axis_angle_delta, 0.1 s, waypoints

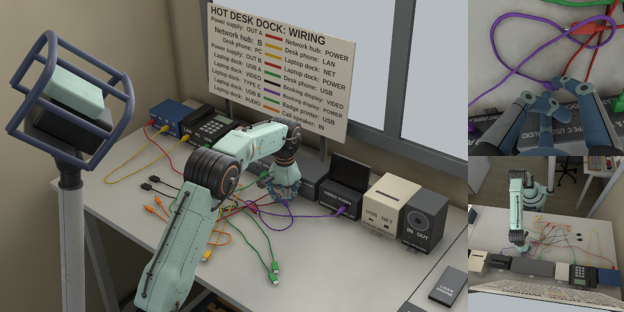R 593 86 24, 3 3 -100, 65 76 4, 28, tips 0 28 102, 16 10 147, -16 10 147. Base. Camera -501 -759 1179, 59 56 -58, 65 -76 -7

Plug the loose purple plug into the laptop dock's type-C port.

position: 0.0 -0.1 -0.1; rotation: 0.04 -0.34 0.94 0.5; gripper: 2.7; thumb: 0.0 0.0 0.1; index: 0.0 0.0 0.0; middle: 0.0 0.0 0.0
base: 0.0 0.0 0.0
